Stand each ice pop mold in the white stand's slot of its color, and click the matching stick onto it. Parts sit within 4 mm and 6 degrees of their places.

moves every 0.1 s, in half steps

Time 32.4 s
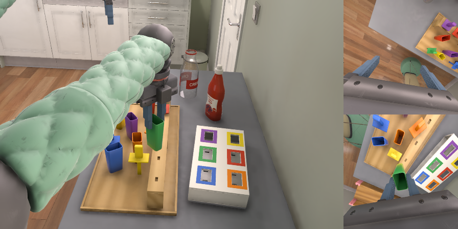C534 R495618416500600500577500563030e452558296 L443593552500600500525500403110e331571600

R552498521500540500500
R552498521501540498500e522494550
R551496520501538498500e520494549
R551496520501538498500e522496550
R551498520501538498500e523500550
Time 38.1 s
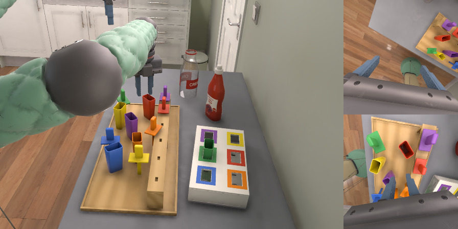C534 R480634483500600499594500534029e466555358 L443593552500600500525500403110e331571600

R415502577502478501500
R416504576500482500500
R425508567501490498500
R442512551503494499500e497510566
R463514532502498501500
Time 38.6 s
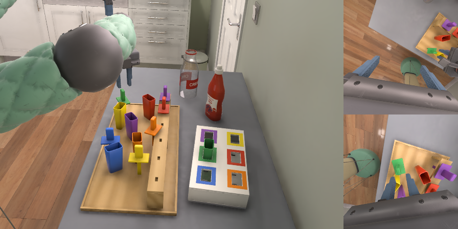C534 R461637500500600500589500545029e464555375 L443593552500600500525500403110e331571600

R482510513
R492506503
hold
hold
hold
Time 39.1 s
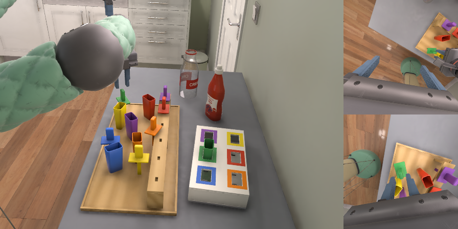C534 R460639502500600500589500545029e464555377 L443593552500600500525500403110e331571600

R499512497
R499528497
R499548497
R499556497
R497550496
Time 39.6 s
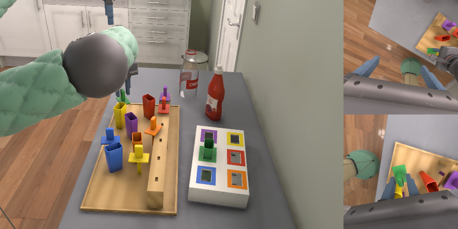C534 R460649502500600500589500545029e465560379 L443593552500600500525500403110e331571600

R497532496500500500480
R497514496
R497504496
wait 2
R499500497500500500496
hold
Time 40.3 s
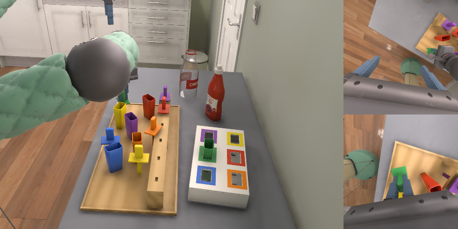C534 R460652501500600500589500545012e466562379 L443593552500600500525500403110e331571600

hold
hold
R498486499e497500514
R499466497
R501434494
R506412488500502500500
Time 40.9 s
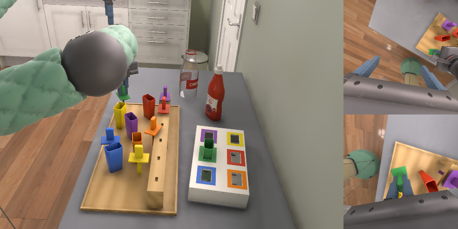C534 R460644501500600500589500545012e465559378 L443593552500600500525500403110e331571600

R519396476500508500500
R535400464500512500500e489466469
R552418448500516500500
R565434435500520500500
R576456424500522500500
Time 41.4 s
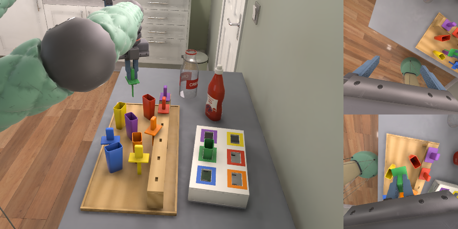C534 R470625492500600500594500534012e462550366 L443593552500600500525500403110e331571600

R579472422500522500500
R580486420500522500500e504510448
R578494419500522500500e504510453
R577496421498520499500
R581496418499522497500
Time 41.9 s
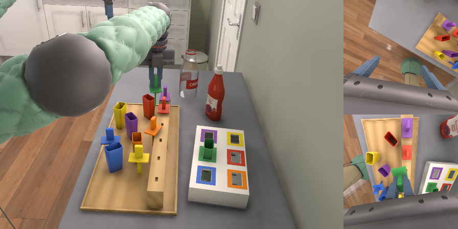C534 R494621470500600500599500514012e463550349 L443593552500600500525500403110e331571600

R582498416501522498500
R581498418500522500500
R580498420500522500500e505518469
R581498418500522500500e503516472
R577498421501518498500
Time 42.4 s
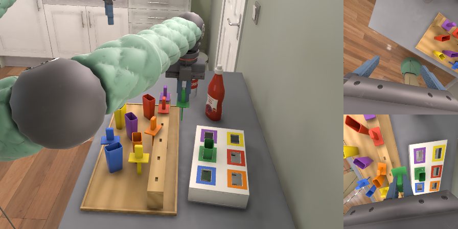C534 R516621450500600500600500494012e463553335 L443593552500600500525500403110e331571600

R578500419498516499500
R576504423498514499500
R570510431500510500500
R552514448
R532514465e509518505
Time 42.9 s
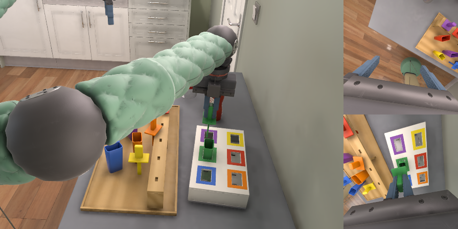C534 R533624434499600500599501486012e464559327 L443593552500600500525500403110e331571600

R513510484
R501504494
hold
hold
hold
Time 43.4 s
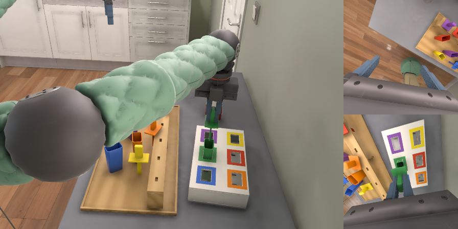C534 R534626433500600500599500486012e464559327 L443593552500600500525500403110e331571600

R499510497
R498524499
R498552499
R499568497
R499568497
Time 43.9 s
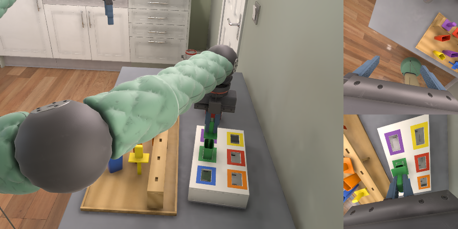C534 R534637433500600500599500486012e466563327 L443593552500600500525500403110e331571600

R497554496
R497538496
R497528496e512518520
R496524498
R498524499
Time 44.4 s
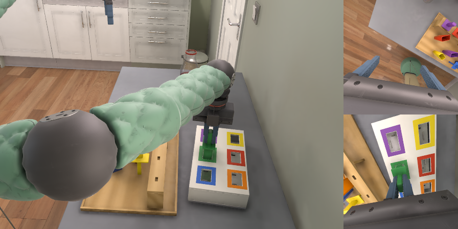C534 R534646433500600500599500486012e467567327 L443593552500600500525500403110e331571600

R498532499
R499540497
R499542497
hold
R499534497
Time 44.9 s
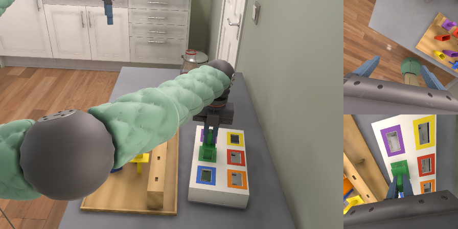C534 R534646433500600500599500486012e468568327 L443593552500600500525500403110e332571600

R499524497
R498504499
R498482499
R496472498
R495464497
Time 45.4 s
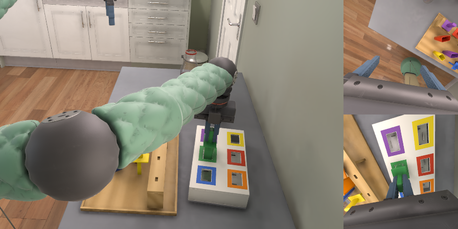C534 R535644433499600499599501486012e467567327 L444593552500600500525500403110e331571600

hold
R495486497
hold
hold
hold
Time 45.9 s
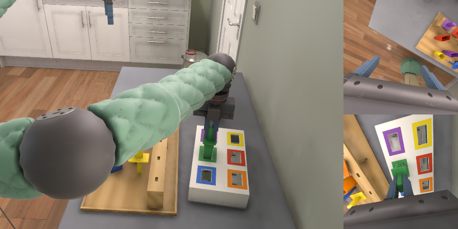C534 R534641433500600500599500486012e467566327 L443593552500600500525500403110e331571600

hold
hold
hold
hold
hold
R499508497
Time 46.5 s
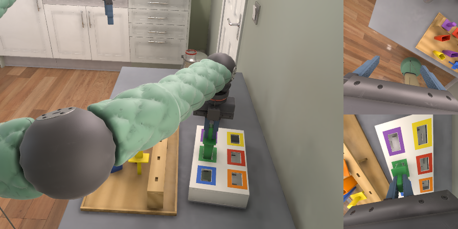C534 R534641433500600500599500486012e467566326 L443593552500600500525500403110e331571600

R499520497
R499524497e510516519
R499518497
R497506496
hold
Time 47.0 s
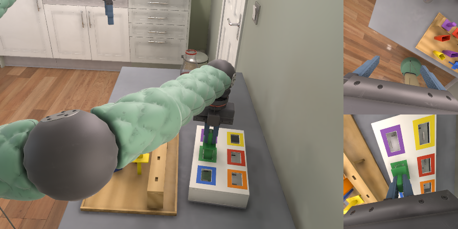C534 R534646433500600500599500486012e467567327 L443593552500600500525500403110e331571600

hold
hold
R499502497500500500513
hold
hold
R498498499
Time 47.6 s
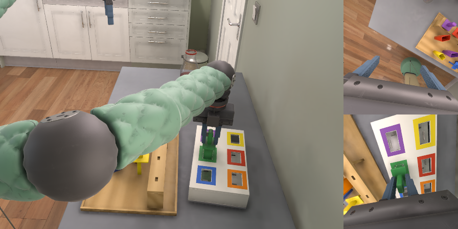C534 R534646433500600500599500486025e467567327 L443593552500600500525500403110e331571600

R498494499
R496482498
R497468496
R497448496
R496434498
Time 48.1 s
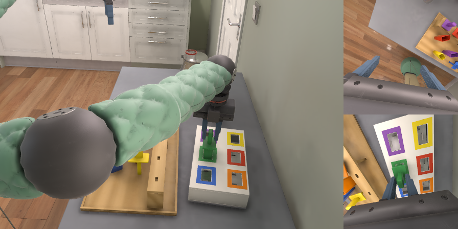C534 R534641433500600500599500486025e467565327 L443593552500600500525500403110e331571600

R485438499
R466456500500498500500
R436472505500494500500e491482495
R412480508500490500521e488480489
R393486510500486500500e488484485
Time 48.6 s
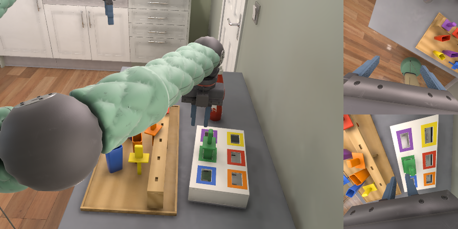C534 R523631434500600500599500490025e463558323 L443593552500600500525500403110e331571600

R389492510500484500500e491490486
R391496511500482500500e494494490
R391502511501482503500e497496494
R390512512501482503500e497498496
R395522511500484500500
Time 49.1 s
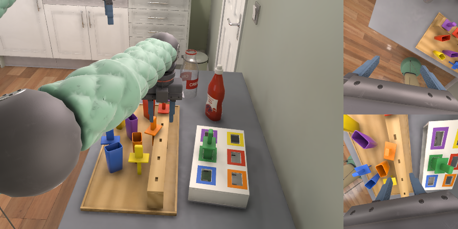C534 R497630437500600500600500504046e459554317 L443593552500600500525500403110e331571600

R406540507500486500500
R429548506501490503500
R456548502
R480536499
R492522498500500500500
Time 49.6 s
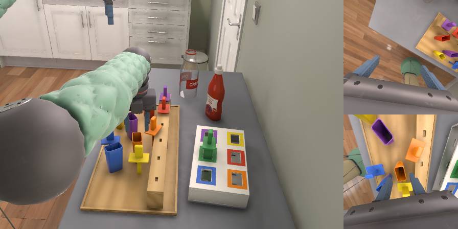C534 R479642439500600500599500513046e460557317 L443593552500600500525500403110e331571600

R496508498
hold
R499498497
Re505502512
hold
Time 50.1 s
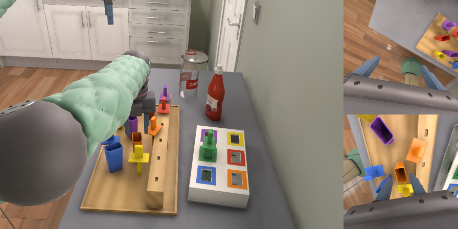C534 R479643439500600500599500513046e461558317 L443593552500600500525500403110e331571600

hold
R499506497
R499516497
R497528496
R496532498
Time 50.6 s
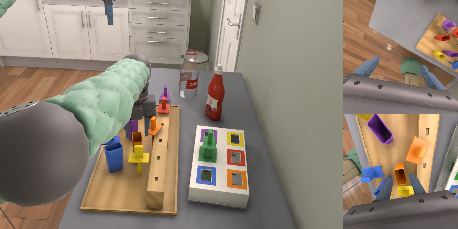C534 R479647439500600500599500513046e461559317 L443593552500600500525500403110e331571600

R498528499
R498520499501500498482
R497510496
R497504496
hold
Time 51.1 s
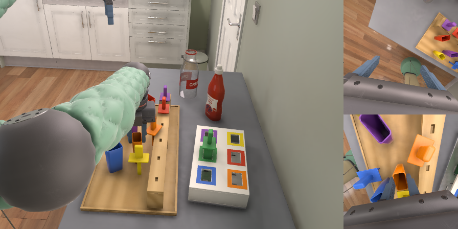C534 R479652439500600500599500513030e463561318 L443593552500600500525500403110e331571600

hold
hold
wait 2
R499486497500500500500
R499466497e498488508
R498434499e491474504
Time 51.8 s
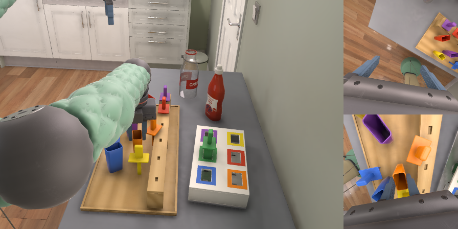C534 R479648439500600500599500513030e462560318 L443593552500600500525500403110e331571600

R496408498e486468502
R500400496e485470499
R512410490e488476498
R540426480500504500500e492488494
R569444466500506500500e497502492
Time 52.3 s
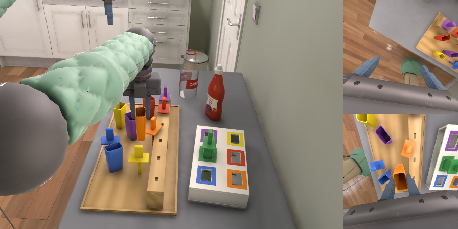C534 R482627438500600500599500512030e457552315 L443593552500600500525500403110e331571600

R591464455500508500500e503512490
R597478452500510500500e507518495
R603488450500512500500e510520498
R603492450500514500500e513524505
R602494452500514500500e516524508
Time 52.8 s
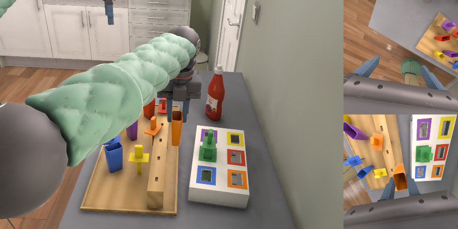C534 R511622425499600500600501501030e457555310 L443593552500600500525500403110e331571600

R602496452501512498500e518524514
R606500449499512497500e519524519
R601504449499512497500e521526525
R600508451501512498500e524530528
R599516452501512498500e528534533
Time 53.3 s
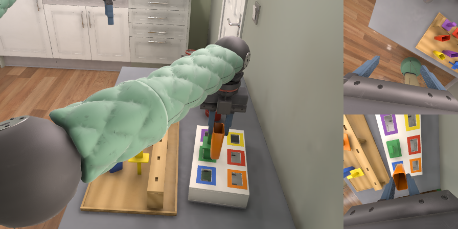C534 R538623413500600500600500490030e460560312 L443593552500600500525500403110e331571600

R590532457500510500500e531540536
R576546463498506499500
R549548476499504497500
R522538489
R505524494
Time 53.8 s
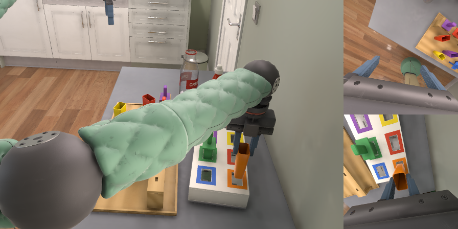C534 R553634407500600500599500486030e464567315 L443593552500600500525500403110e331571600

R497510496
hold
hold
hold
R498506499500498500500
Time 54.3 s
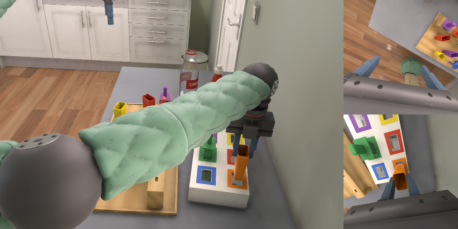C534 R553635407500600500599500486030e464568315 L443593552500600500525500403110e331571600

R498516499
R498532499
R499544497502498501500
R497558496
R499560497500500500500e517532520
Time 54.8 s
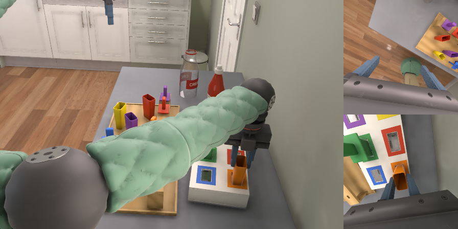C534 R553647407500600500599500487030e466573315 L443593552500600500525500403110e331571600

R499546497
R496528498
R497508496
hold
hold
hold
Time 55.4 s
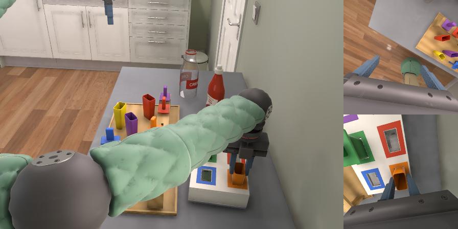C534 R553652407500600500599500487030e467575315 L443593552500600500525500403110e331571600

R497502496500500500512
hold
hold
R498496499
R498488499
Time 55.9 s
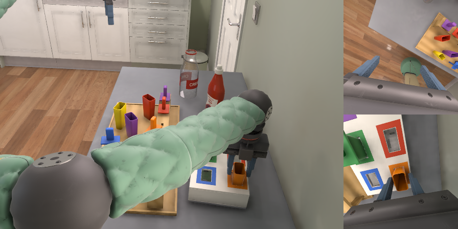C534 R553653407500600500599500487042e467575315 L443593552500600500525500403110e331571600

R496474498
R496450500
R492424503
R479410514500502500500e496466521
R457410530500506500500e493460521
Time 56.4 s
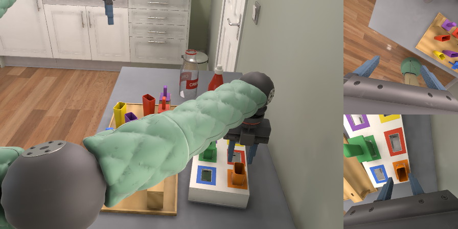C534 R551639409500600500599500486042e465569315 L443593552500600500525500403110e331571600

R436426545500510500487e496464525
R423446557500512500500e495470522
R418468561500512500500e498476526
R411480566502512501500e500478530
R409490566502512501500
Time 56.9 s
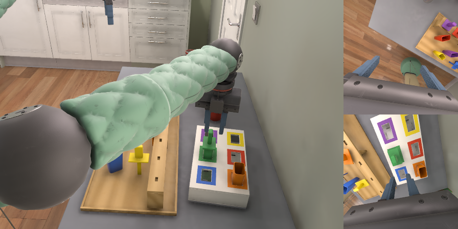C534 R532627423500600500597500477029e461559317 L443593552500600500525500403110e331571600

R409494567500514500500
R409498567500514500500
R411498566502512501500e505482543
R411502566502512501500
R411508566500512500500
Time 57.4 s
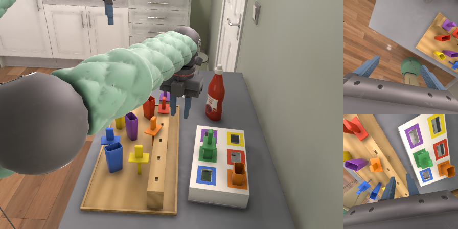C534 R509627441501600500594499466029e460552324 L443593552500600500525500403110e331571600

R413516563500510500500
R420526558500508500500
R442532542e513506545
R465534524e513512536
R482526509e513516523
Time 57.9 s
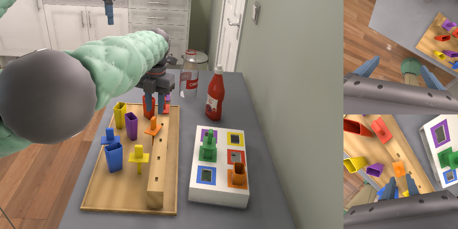C534 R492633453501600499592499460029e461550334 L443593552500600500525500403110e331571600

R493514501502500501500e510516514
R497504496
R499500497
hold
hold
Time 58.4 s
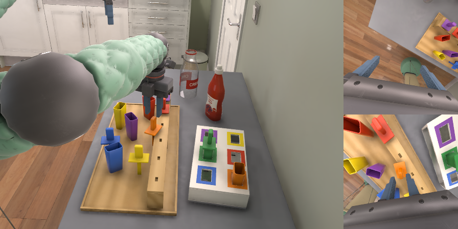C534 R491636454501600500592499460029e461551334 L443593552500600500525500403110e331571600

hold
R497512496
R497526496
R499548497
R499556497
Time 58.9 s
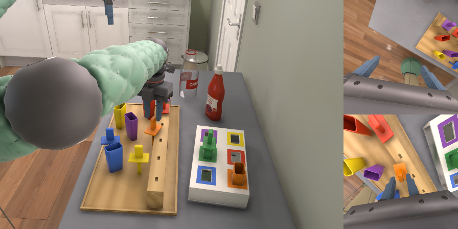C534 R491642454501600500592500460029e463553334 L443593552500600500525500403110e331571600

R499550497
R496532498500500500480
R496514498
R496504498
Re505504516
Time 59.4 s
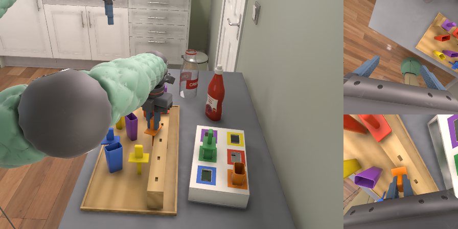C534 R491650454501600500592499460012e465557335 L443593552500600500525500403110e331571600

hold
R499500497500500500496
hold
hold
hold
R499486497
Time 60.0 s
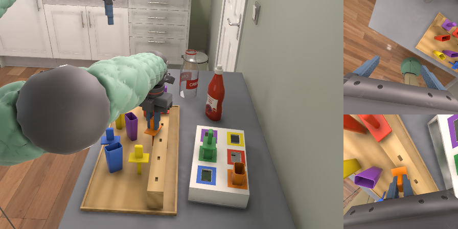C534 R491650454501600500592499460012e464556336 L443593552500600500525500403110e331571600

R499466497
R499430497
R498406495
R505400491
R519412481500498500500e488478496
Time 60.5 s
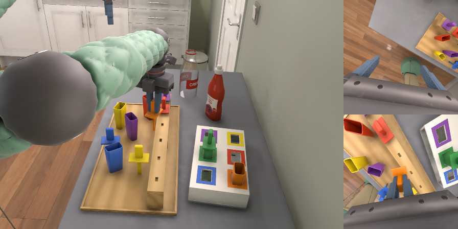C534 R492631453501600500592499460012e461550333 L443593552500600500525500403110e331571600

R545432461500494500500e494494486
R571448442500492500500e498508474
R587470428500490500500e505526469
R589482425500488500500e509530473
R592488424500486500500e511532479
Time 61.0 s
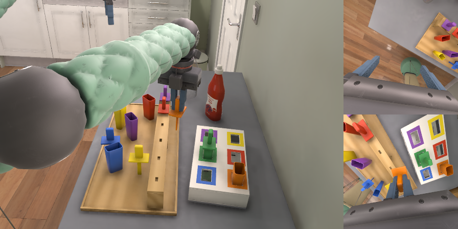C534 R512622438500600500595500469012e459551324 L443593552500600500525500403110e331571600

R589492425500486500500e511532483
R588496426500486500500e513534489
R591498425501486498500
R591500425501486498500
R588502426498486499500
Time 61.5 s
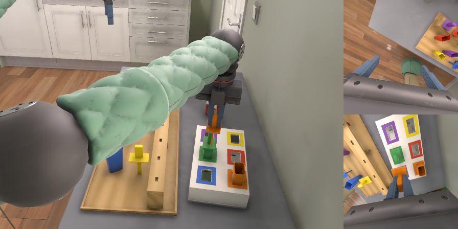C534 R536621420500600501598501481012e461558317 L443593552500600500525500403110e331571600

R585506427498490499500
R581510432500492500500e518530514
R558512449
R537514468
R516512481499500497500
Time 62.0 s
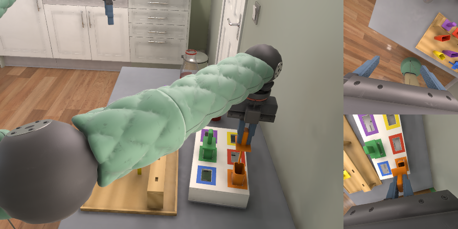C534 R552625408499600500599501486012e463563316 L443593552500600500525500403110e331571600

R505504491
R500500496
R499498497
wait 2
R498510499
R498526499
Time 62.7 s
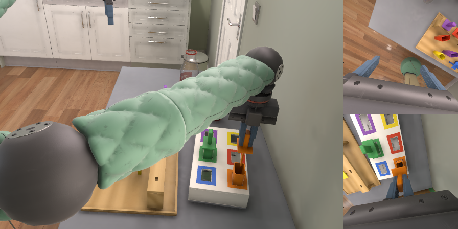C534 R553626407500600500599500486012e463564316 L443593552500600500525500403110e331571600

R499550497499498502500
R499568497
R497570496
R497556496
R496538498
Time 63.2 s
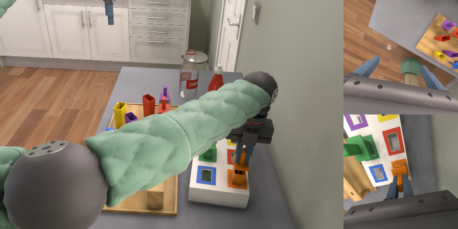C534 R553642407499600499599501487012e466571315 L443593552500600500525500403110e331571600

R496526498e510516519
R496522498
R498524499
R499534497
R499542497
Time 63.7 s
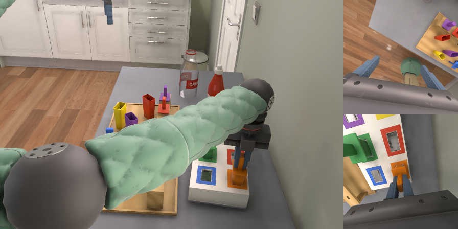C534 R552645407500600499599500487012e466572316 L443592552500600500525500403110e331571600

R499544497
R499542497
R499536497
R499524497
R499504497
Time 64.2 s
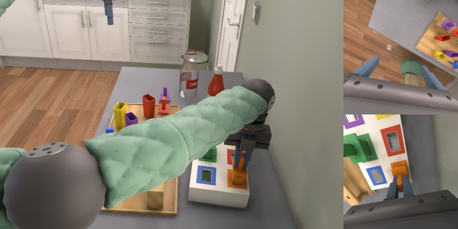C534 R553645407500600499599500486012e466573316 L443593552500600500525500403110e332571600

R499484497
R496472498
R495464497
hold
R495486497
